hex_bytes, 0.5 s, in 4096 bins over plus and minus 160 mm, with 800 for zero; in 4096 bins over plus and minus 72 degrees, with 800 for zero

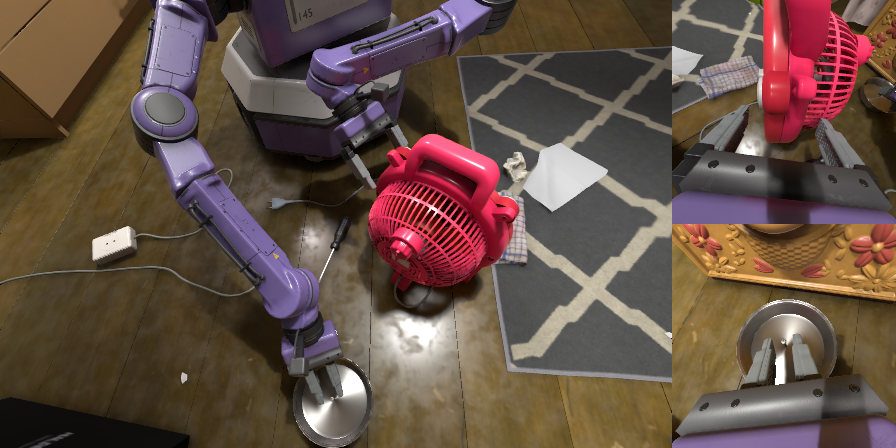R -80 658 34, 22 72 -65, -95 0 -32, 26. L 52 515 423, 49 67 -56, -76 0 -65, 94. Camera 720, -9 86 50, 99 10 0

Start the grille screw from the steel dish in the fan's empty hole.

7E97F5825800800800B8C8007FF8068008008006A3
